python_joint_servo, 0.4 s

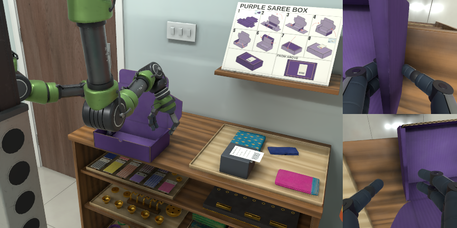R joints -8 0 100 -35 -98 -87, 480 -214 123, 8 10 -99, -2 99 10, 55, tips 0 -36 145, 12 38 147, -12 35 147. L joints -24 4 80 -27 -88 -61, 478 76 27, 14 -23 -96, 2 97 -23, 4, tips 0 10 143, 12 -12 144, -12 -11 145. Torso joints 725. Base. Camera -563 -772 715, 82 41 -41, 46 -89 3
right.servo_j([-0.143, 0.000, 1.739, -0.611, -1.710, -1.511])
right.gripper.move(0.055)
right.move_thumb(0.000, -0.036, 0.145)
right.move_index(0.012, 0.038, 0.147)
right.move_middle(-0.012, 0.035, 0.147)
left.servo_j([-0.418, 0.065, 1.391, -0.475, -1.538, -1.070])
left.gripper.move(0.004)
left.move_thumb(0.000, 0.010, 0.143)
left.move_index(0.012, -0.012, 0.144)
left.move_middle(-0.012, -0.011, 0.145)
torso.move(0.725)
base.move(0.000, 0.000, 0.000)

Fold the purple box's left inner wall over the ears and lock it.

right.servo_j([-0.071, -0.112, 1.974, -0.712, -1.551, -1.499])
right.gripper.move(0.060)
right.move_thumb(0.000, -0.039, 0.145)
right.move_index(0.012, 0.038, 0.146)
right.move_middle(-0.012, 0.038, 0.147)
left.servo_j([-0.511, 0.211, 1.204, -0.457, -1.536, -0.980])
left.gripper.move(0.000)
left.move_thumb(0.000, -0.001, 0.139)
left.move_index(0.012, -0.002, 0.141)
left.move_middle(-0.012, 0.002, 0.140)
